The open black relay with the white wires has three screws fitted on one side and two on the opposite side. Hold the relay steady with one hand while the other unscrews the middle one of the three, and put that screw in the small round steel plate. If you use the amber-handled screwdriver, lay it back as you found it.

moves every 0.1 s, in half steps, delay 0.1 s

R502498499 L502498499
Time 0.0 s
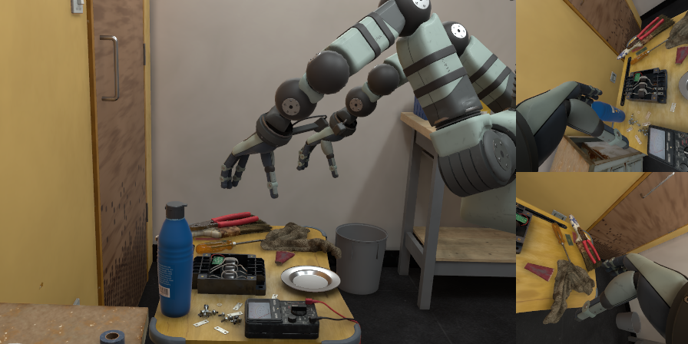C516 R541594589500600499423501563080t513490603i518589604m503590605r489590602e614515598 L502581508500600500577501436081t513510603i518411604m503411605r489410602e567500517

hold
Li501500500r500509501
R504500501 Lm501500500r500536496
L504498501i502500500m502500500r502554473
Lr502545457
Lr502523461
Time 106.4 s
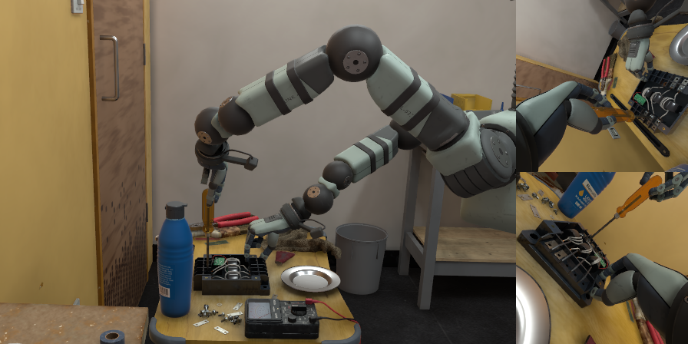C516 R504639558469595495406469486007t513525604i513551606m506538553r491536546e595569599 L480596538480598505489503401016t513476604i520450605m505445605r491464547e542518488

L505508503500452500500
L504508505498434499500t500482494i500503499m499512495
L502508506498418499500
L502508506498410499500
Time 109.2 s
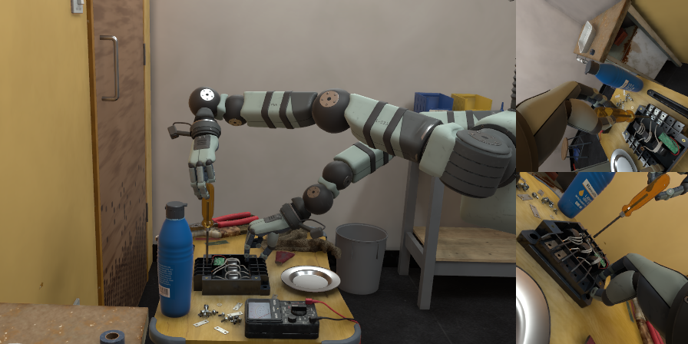C516 R504639557469595495406469486007t513525604i513551606m506538553r491536546e595569599 L477593540519598494517502598016t512475604i520449605m505444605r491464547e544548544

L511496503500596500500
L512496505500606500500
L512498505500612500500
L513500503501616502500
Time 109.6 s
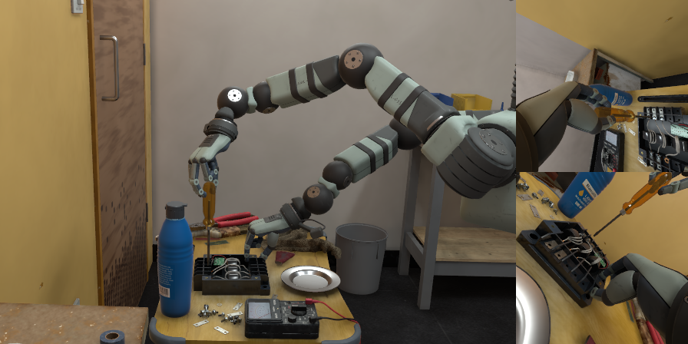C516 R504639558469595495406469486007t513525604i513551606m506538553r491536546e595569599 L478593541512598484573502568016t512475604i520449605m505444605r491464547e556524542

L513500501501618502500
L512500497502620499500
L510500493502618499500
L510500491502618499500
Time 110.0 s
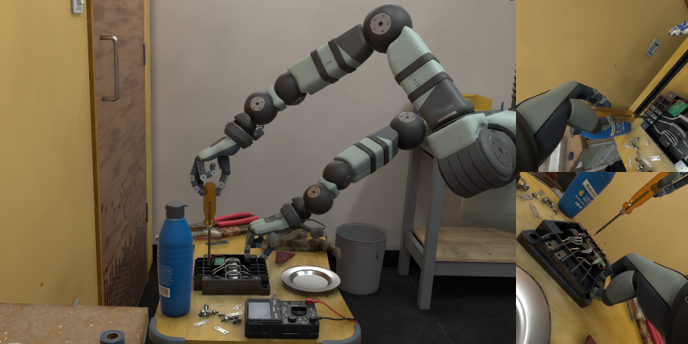C516 R504639558469595495406469486007t513525604i513551606m506538553r491536546e595569599 L480593541496598480600502491016t512475604i520449605m505444605r491464547e563507528

L507500490500618500500
L503500489500618500500
L499500490502616499500
L497500488502610499500
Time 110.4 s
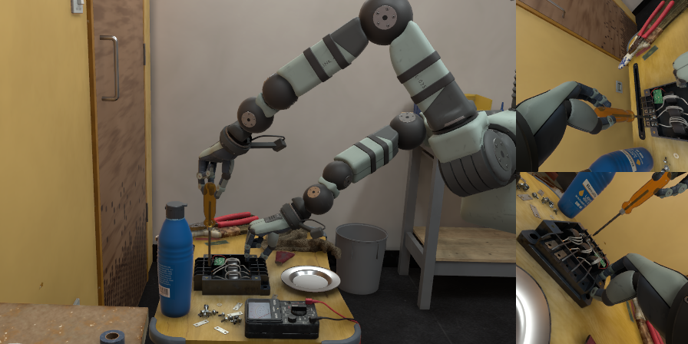C516 R504639557469595495406469486007t513525604i513551606m506538553r491536546e595569599 L481593540483598490559502419016t512475604i520449605m505444605r491464547e556504506

L497502488500594500500
L497504490500574500500
L498506494500548500500
L501508496
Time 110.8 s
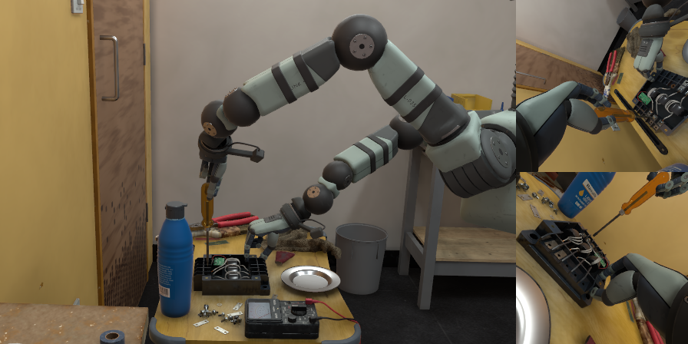C516 R504639557469595495406469486007t513525604i513551606m506538553r491536546e595569599 L480593539480598504495503400016t512475604i520449605m505444605r491464547e544515494

hold
hold
hold
L502502501500498500500
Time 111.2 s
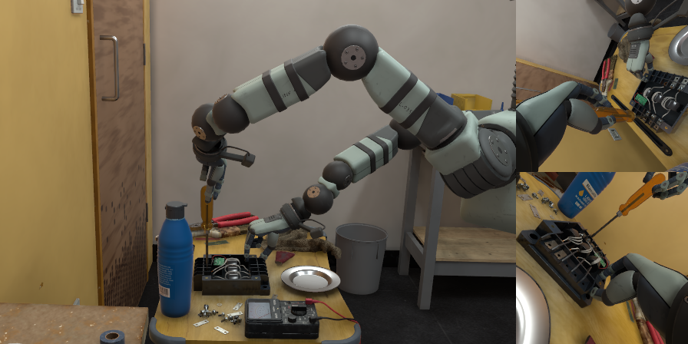C516 R504639557469595495406469486007t513525604i513551606m506538553r491536546e595569599 L480594538481598506486503401016t512475604i520449605m505444605r491464547e541518493

L505504503500496500500
L505506503
L504506501e497504497
L502506499e495506495
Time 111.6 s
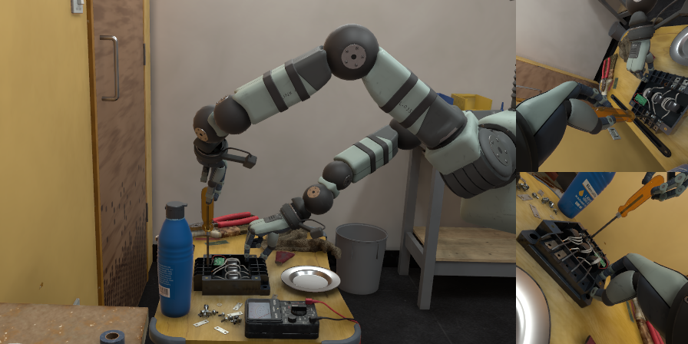C516 R504639557469595495406469486007t513525604i513551606m506538553r491536546e595569599 L480595538481598505488503401016t512475604i520449605m505444605r491464547e541517494

L502504501500496500500e498504499
L502506501498486501500
L503504503498472501500
L502504501500450500500
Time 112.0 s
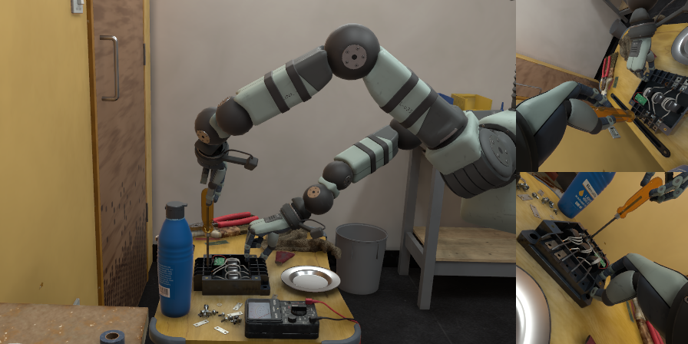C516 R504639557469595495406469486007t513525604i513551606m506538553r491536546e595569599 L480596539480598505492503400016t512475604i520449605m505444605r491464547e542517494

L503504503500434500500
L503504503498420499500
L501504504498410499500
L501504504498406501500
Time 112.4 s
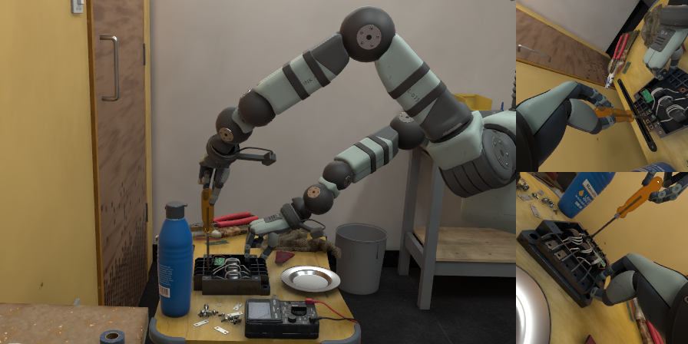C516 R504639557469595495406469486007t513525604i513551606m506538553r491536546e595569599 L480596539481598496534503406016t512475604i520449605m505444605r491464547e549509499

L499504504498406501500
L499504504500406500500
L497504503500404500500
L497504503498404501500
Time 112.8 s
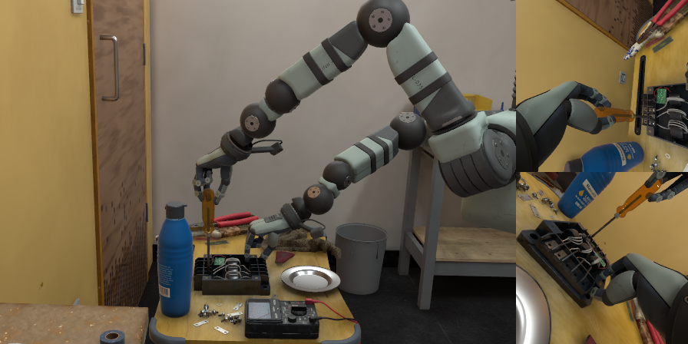C516 R504639558469595495406469486007t513525604i513551606m506538553r491536546e595569599 L480596540488598485584502447016t512475604i520449605m505444605r491464547e558505514

L497504503498404501500
L497504503499404502500
L496504501499404502500
L496502499500404500500
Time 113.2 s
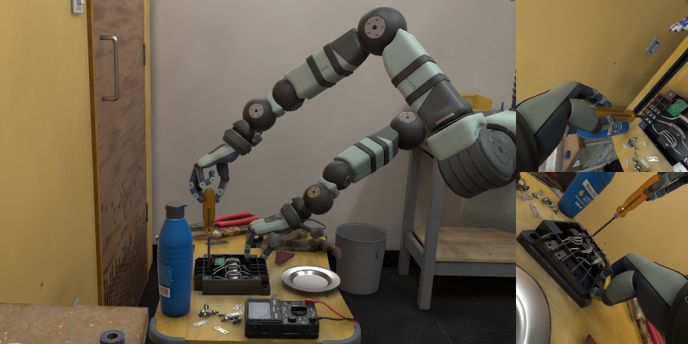C516 R504639558469595495406469486007t513525604i513551606m506538553r491536546e595569599 L479596540500598481599502511016t512475604i520449605m505444605r491464547e560510531

L498502499500404500500
L497504497498406501500
L497502497498406501500
L499504498500410500500
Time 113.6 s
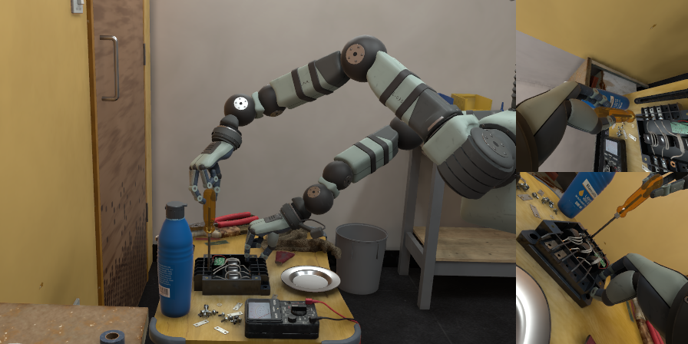C516 R504639558469595495406469486007t513525604i513551606m506538553r491536546e595569599 L478596540512598484571502571016t512475604i520449605m505444605r491464547e554526542

L500504500501416502500
L502504501500434500500
L504502499498452501500
L506496498498474501500
